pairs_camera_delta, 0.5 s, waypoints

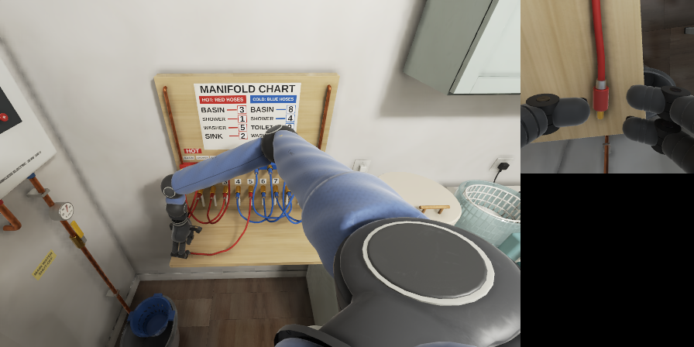R -332 336 1080, -4 79 62, -17 60 -78, 29, tips 0 -26 158, 15 25 160, -15 25 160. Base. Head -48 37. Camera 977, 0 -80 -60

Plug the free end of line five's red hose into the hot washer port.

position x=-2 y=-5 z=+6 rotation rx=-0.4 ry=-1.2 rz=-0.8 grip=-1 thumb thumb_x=+0 thumb_y=+0 thumb_z=+0 index index_x=+0 index_y=+0 index_z=+0 middle middle_x=+0 middle_y=+0 middle_z=+0 | base forward=+0 left=+0 turn_left=+0.1
